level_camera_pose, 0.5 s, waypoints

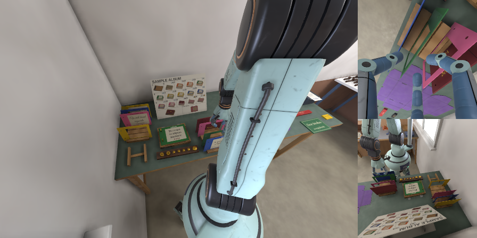R 236 539 410, 11 99 -4, -25 7 97, 42, tips 0 -36 147, 22 13 147, -22 13 147. Base. Head -43 50. Camera 731, 0 76 65, 100 0 0
R559635352511599496475507597042t500500500i500500500m500500500 B500500500 E500500

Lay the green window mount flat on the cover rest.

R559636352512599496476507597022t500516498i492495497m508495497 E501500
